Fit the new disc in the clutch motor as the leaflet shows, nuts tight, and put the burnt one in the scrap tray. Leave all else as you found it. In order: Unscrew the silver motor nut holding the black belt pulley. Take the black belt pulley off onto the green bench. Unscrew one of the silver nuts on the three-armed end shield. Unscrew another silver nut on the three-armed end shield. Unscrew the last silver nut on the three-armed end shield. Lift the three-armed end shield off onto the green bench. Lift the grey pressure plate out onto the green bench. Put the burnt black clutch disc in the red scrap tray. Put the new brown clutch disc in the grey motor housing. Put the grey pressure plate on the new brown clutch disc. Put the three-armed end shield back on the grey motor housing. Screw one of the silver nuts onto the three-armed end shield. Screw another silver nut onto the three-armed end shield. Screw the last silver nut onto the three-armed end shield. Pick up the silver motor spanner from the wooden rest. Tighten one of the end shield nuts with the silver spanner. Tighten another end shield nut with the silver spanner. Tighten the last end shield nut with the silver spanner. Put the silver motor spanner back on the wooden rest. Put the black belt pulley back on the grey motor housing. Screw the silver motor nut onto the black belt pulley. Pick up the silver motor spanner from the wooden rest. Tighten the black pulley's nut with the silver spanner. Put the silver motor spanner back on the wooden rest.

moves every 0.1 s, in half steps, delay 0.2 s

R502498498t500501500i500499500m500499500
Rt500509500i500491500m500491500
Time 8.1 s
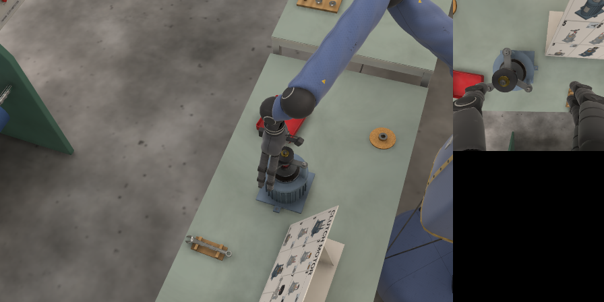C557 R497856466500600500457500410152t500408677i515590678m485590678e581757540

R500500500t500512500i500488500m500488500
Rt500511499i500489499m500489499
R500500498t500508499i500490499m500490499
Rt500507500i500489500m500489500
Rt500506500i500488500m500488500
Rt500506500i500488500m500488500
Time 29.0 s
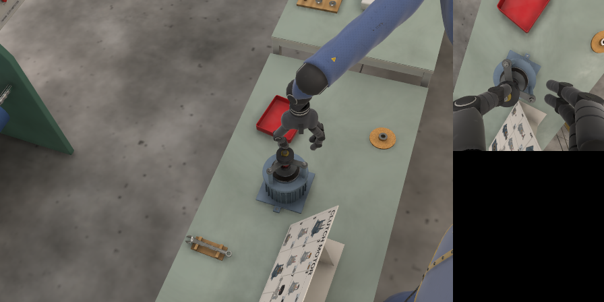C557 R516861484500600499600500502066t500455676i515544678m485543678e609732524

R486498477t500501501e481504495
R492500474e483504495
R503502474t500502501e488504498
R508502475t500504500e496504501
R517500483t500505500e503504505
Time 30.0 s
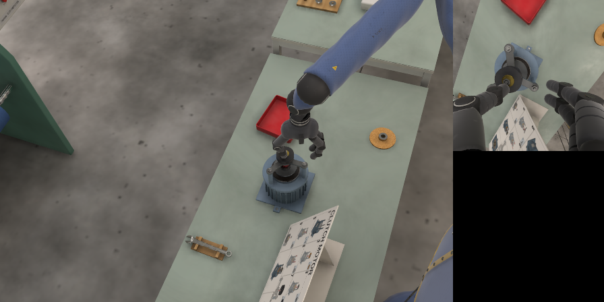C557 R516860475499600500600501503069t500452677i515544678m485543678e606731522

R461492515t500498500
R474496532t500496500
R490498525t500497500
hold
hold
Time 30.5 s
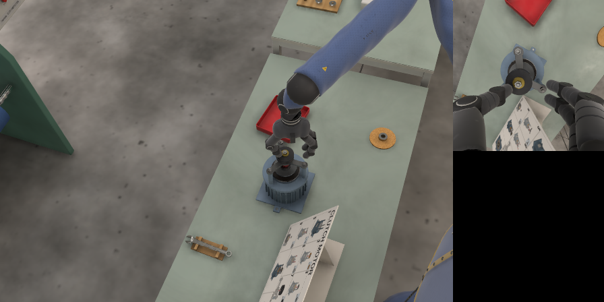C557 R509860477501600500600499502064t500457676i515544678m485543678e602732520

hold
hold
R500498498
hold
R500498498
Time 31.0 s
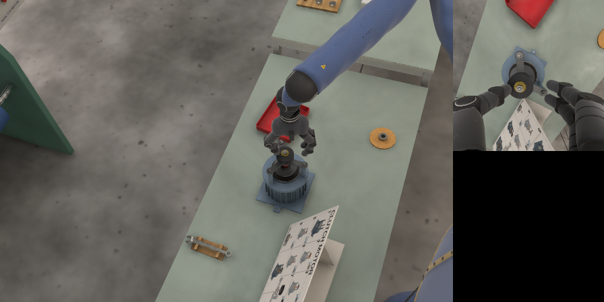C557 R509860478500600500600500502066t500455676i515544678m485543678e601732520

hold
hold
R509498518e515502509
R520498534e529502517
R534500526e537504523
R541502507e533504520
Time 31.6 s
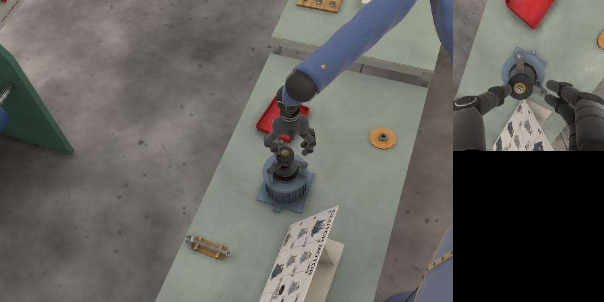C557 R509860480500600500600500502066t500455676i515544678m485543678e603732521

R526502488
R504498478
R487498479
R481498480
R486498477
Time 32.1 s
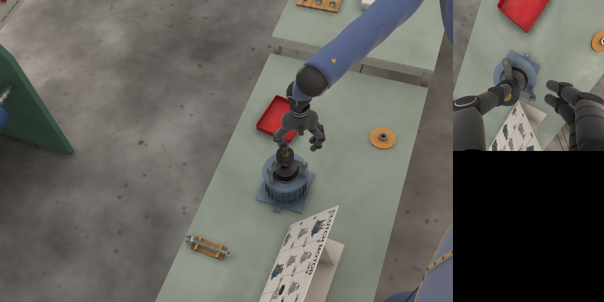C557 R516861483500600500600500502067t500454676i515544678m485543678e608732524

R492500474
R501500474t500502501
R510500475t500504501
R517500483t500505500
R521500487t500507500
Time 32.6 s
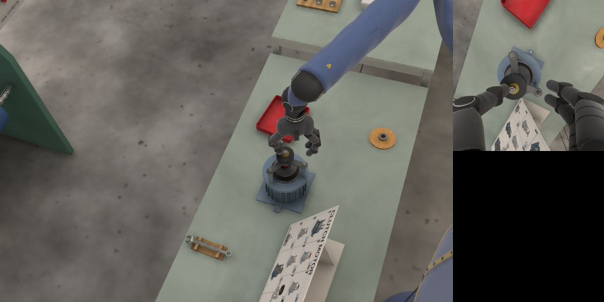C557 R512861478500600500600500501070t500451677i515544678m485543678e604732522

R519500485t500509499
R511498482t500510499e496498497
R486496487t500509499e482498489
R464492500t500503500e474502487
R469494535t500497500e493506503
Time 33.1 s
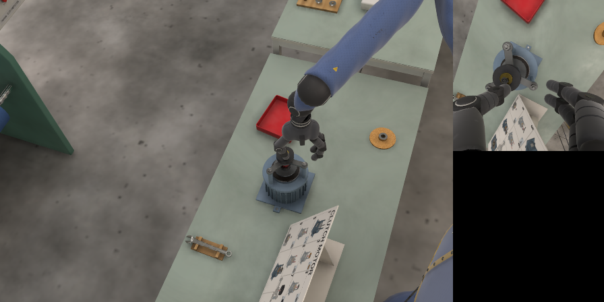C557 R516861474500600500600500503065t500456677i515544678m485543678e605731522

R492496568e523510520
R523500553t500496500e536510527
R540502517e535506520
R526500488
R504498476
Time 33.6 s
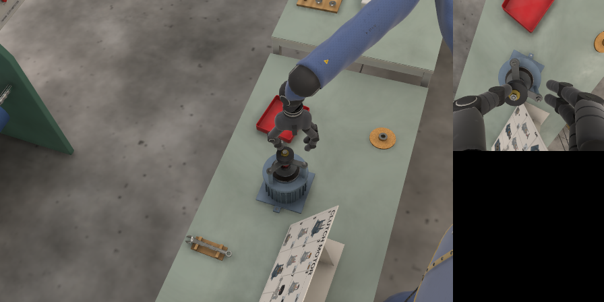C557 R513861484501600499600500502065t500456676i515544678m485543678e607732523

R487498479
R481500480t500501500
R486500477t500501500
R492500474
R501498474t500503500
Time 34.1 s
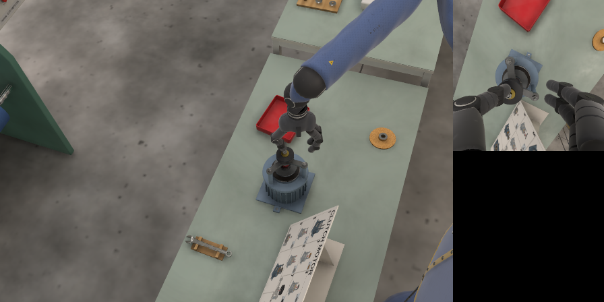C557 R514861482500600500600500501067t500454676i515544678m485543678e606732523

R510498475t500505500
R518498481t500506500
R522500488t500507500
R519500487t500508499
R509500483t500509499
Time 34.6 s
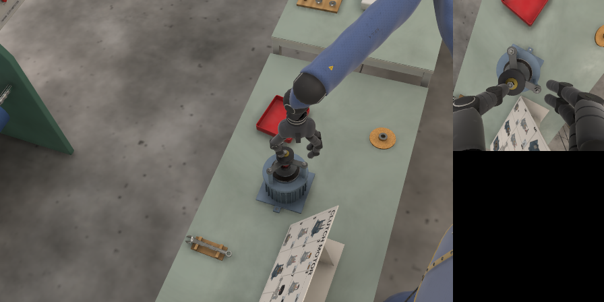C557 R514860476500600500600500502071t500450677i515544678m485543678e605732522

R486498487t500508499e481498491
R465494500t500502500e474498485
R469492535t500497500e494504501
R492496566e521510520
R521500553t500497500
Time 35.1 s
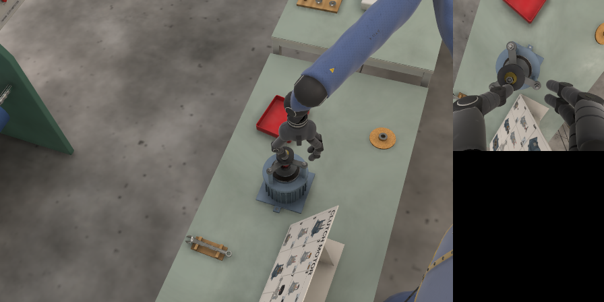C557 R513860474500600500600500502062t500459676i515544678m485543678e603731520

R540502517
R526500488
R504498476
R487500479
R483500481
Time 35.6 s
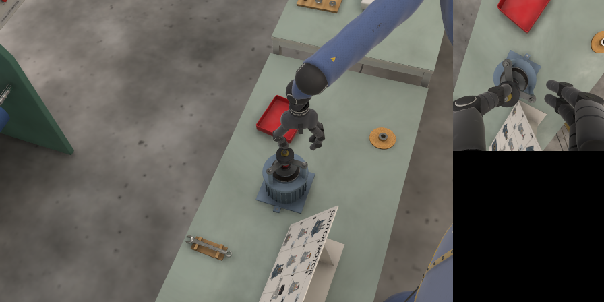C557 R516861484500600500600500502066t500455676i515544678m485543678e609732524

R486498477
R493498472t500501501
R501498472
R510500475
R517500483t500506500
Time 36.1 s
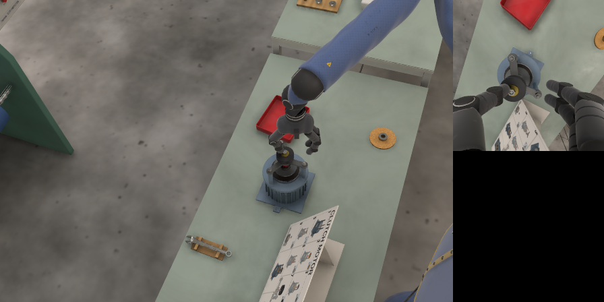C557 R513861480500600500600500501070t500451677i515544678m485543678e605732522

R520500489e509500504
R519500487t500508499e506498501
R511500482t500510499
R486496487t500509499
R462492495t500503500
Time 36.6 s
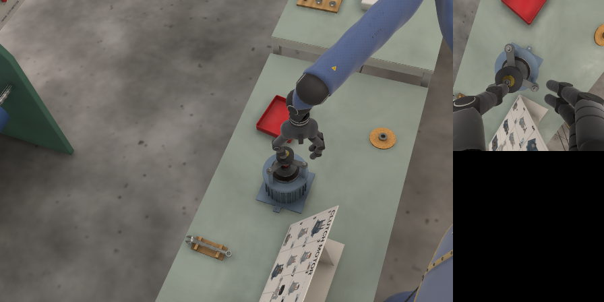C557 R516860475500600500600500503070t500451677i515544678m485543678e606731522

R461494515t500498500
R474496532t500496500
R490498525
hold
hold
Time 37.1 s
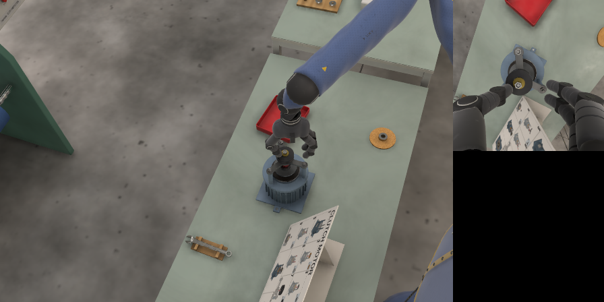C557 R509860478501600500600499502064t500457676i515544678m485543678e601732520

hold
hold
hold
R509496518
R520496534e529502517
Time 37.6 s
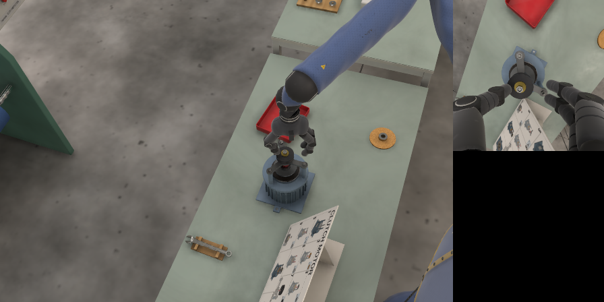C557 R509860479500600500600500502066t500455676i515544678m485543678e601732520

R536500527e537502521
R541504507e533502518
R526502488
R504498478
R487498479
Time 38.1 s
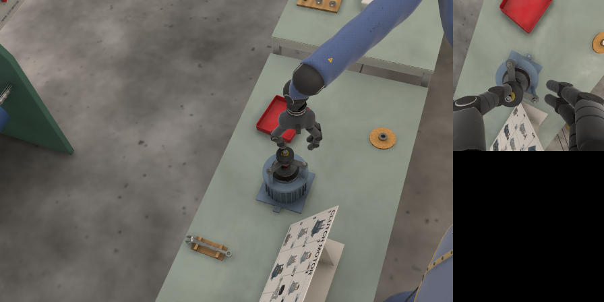C557 R515861484500600500600500502066t500455676i515544678m485543678e609732524

R481498480
R486498477
R493498472
R501498472
R508500475t500505500
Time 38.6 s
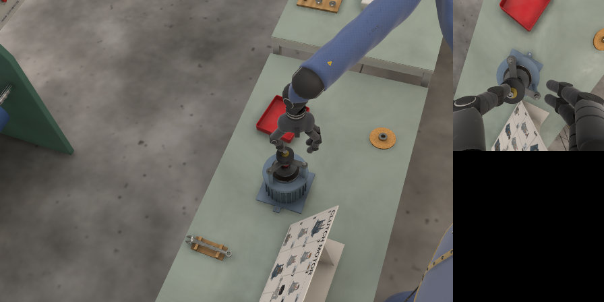C557 R513861481500600500600500501068t500453677i515544678m485543678e606732522

R517500483
R522498488t500507500
R519498487t500508500
R509500483t500510499
R486496487t500508499
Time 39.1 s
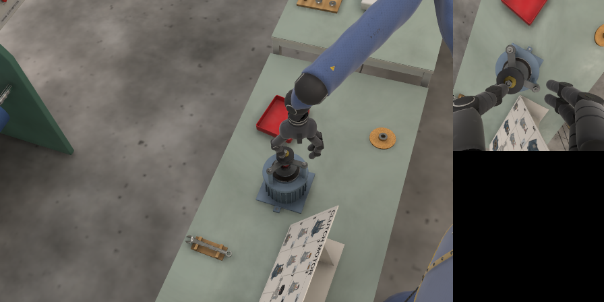C557 R515860475500600500600500503071t500450677i515544678m485543678e605731522

R464492496t500503500e472498485
R461494515t500497500e479500490
R472496532
R488498524
Rt500498500
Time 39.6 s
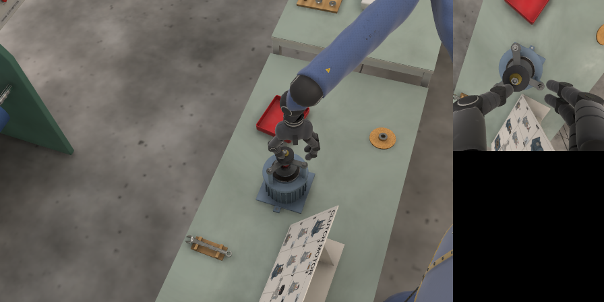C557 R510860475501600500600499502063t500458676i515544678m485543678e601731519

hold
R501496496
hold
hold
R509498516
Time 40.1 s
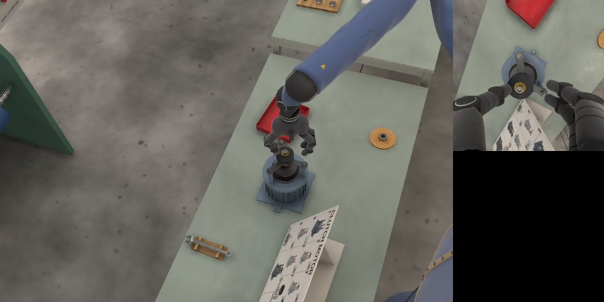C557 R509860479500600500600500502066t500455676i515544678m485543678e602731520

R520498534
R536500527
R541502507
R526502488
R504498478
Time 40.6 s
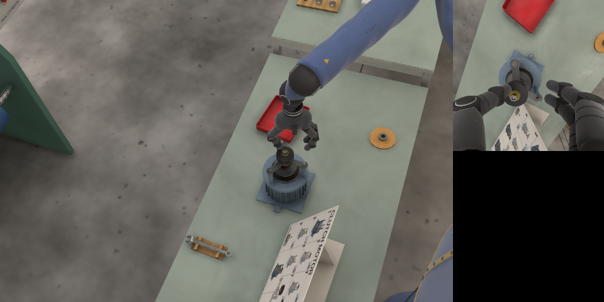C557 R513860484500600500600500502066t500455676i515544678m485543678e607732523

R487498479e483498491
R483498481e481500491
R486498477t500501500e483502493
R493498472
R501498474
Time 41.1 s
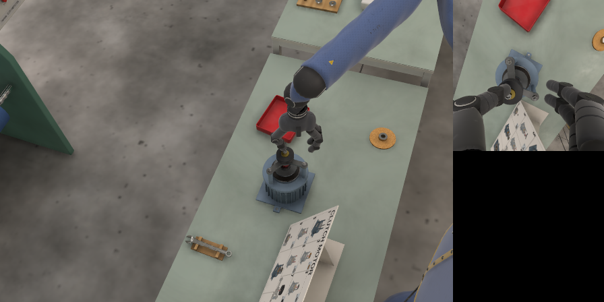C557 R514860482500600500600500501067t500454676i515544678m485543678e607731522

R508500477t500505500
R517500483t500506500
R522498488t500507500
R519498487t500509500
R509500483t500510499
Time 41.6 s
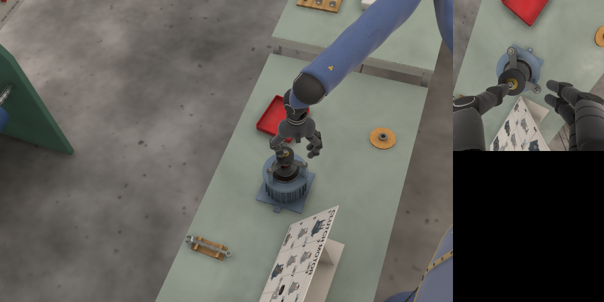C557 R514861476500600500600500502071t500450677i515544678m485543678e605731521

R484496487
R462492495t500502499
R461494515t500497500e481502493
R474496532t500496500e496504501
R490496525
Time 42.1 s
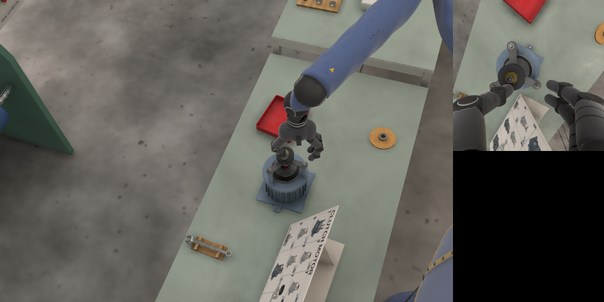C557 R512860474500600500600500502062t500459676i515544678m485543678e602731520

hold
hold
hold
hold
hold
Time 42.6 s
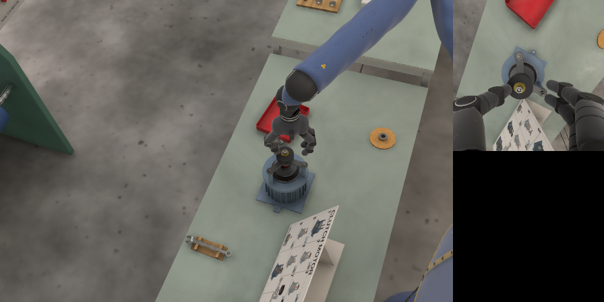C557 R509860479500600500600500502065t500456676i515544678m485543678e602731520

R488498498
R478500496
R476510496
R482520497
R490524498
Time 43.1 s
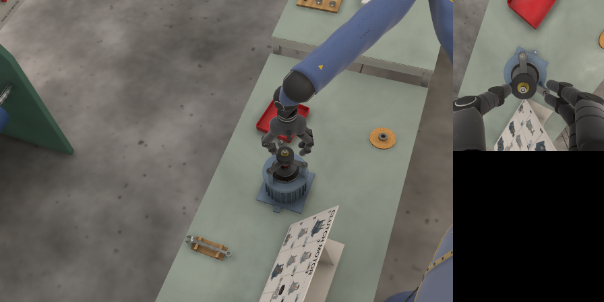C557 R506860479500600500600500502065t500456676i515544678m485543678e600732519

R498518498
R501508496
hold
R501498496
hold
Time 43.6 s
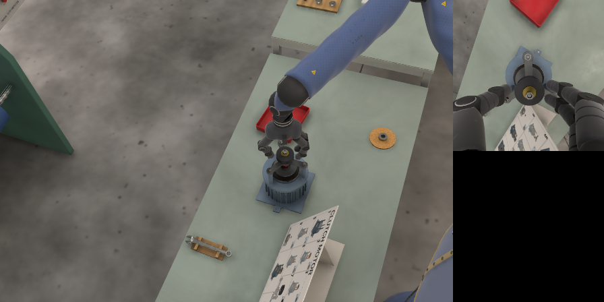C557 R504865479501600500600500502065t500455676i515544678m485543678e596735519

Rt500504500i500496500m500496500
Ri500495500m500495500
Rt500505500i500495500m500495500
Rt500504500i500495500m500495500
Rt500504500i500495500m500495500
Rt500504500i500495500m500495500
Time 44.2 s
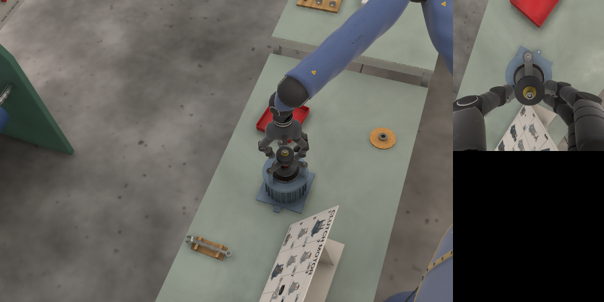C557 R504865479500600500600500502058t500459676i515540678m485539678e596735519

Rt500504500i500495500m500501500
Rt500499500i500499500m500501500
Rt500505499i500496499m500495499
Rt500510498i500492498m500490498
Rt500515496i500488497m500487497
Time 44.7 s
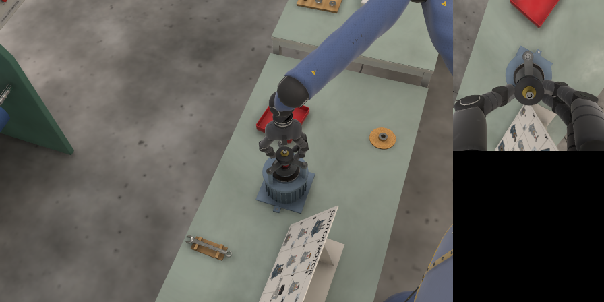C557 R504865479500600500600500502052t500462676i515535678m485537678e596735519

hold
Rt500515496i500488497
Rm500488498
hold
Rt500514497
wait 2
R501496496
hold
